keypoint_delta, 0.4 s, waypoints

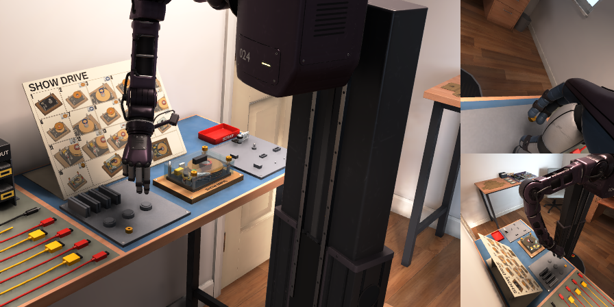R -162 662 1252, 0 100 0, 4 0 -100, 23, tips 13 22 105, 20 57 105, 5 57 105, -8 33 55, -18 33 50. Base. Camera 754, 2 41 91, 100 -6 0

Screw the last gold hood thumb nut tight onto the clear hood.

R485509461483500494519500504t500500500i500501500m500499501r500500500l500500500 B500500500
